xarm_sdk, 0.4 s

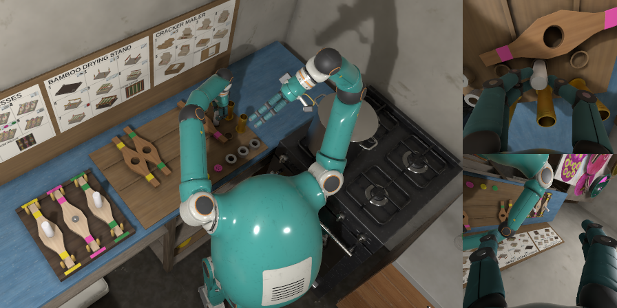R 182 37 636, 0 67 -75, -64 58 51, 126, tips 0 -75 146, 12 74 147, -12 74 147. L 603 -27 87, 0 0 -100, 99 15 0, 20, tips 0 19 146, 12 -18 147, -12 -17 147. Base. Camera -487 497 1600, 48 -28 -83, -32 -94 13
right.set_servo_cartesian([181.6, 37.0, 635.8, 145.6, 25.3, -148.3])
right.set_gripper_position(850)
right.move_thumb(0.0, -74.9, 145.6)
right.move_index(11.5, 73.7, 146.7)
right.move_middle(-11.5, 73.7, 146.7)
left.set_servo_cartesian([603.1, -27.5, 87.3, 180.0, -0.2, 98.7])
left.set_gripper_position(134)
left.move_thumb(0.0, 19.4, 145.6)
left.move_index(11.5, -18.4, 146.6)
left.move_middle(-11.5, -16.7, 146.7)
base.move(0.0, 0.0, 0.0)

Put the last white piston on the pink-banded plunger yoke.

right.move_index(11.5, 73.6, 146.8)
right.move_middle(-11.5, 73.6, 146.8)
left.set_servo_cartesian([601.5, -22.4, 111.5, 180.0, -0.2, 99.7])
left.set_gripper_position(26)
left.move_thumb(0.0, 7.3, 140.7)
left.move_index(11.5, -9.9, 143.5)
left.move_middle(-11.5, -6.6, 143.5)
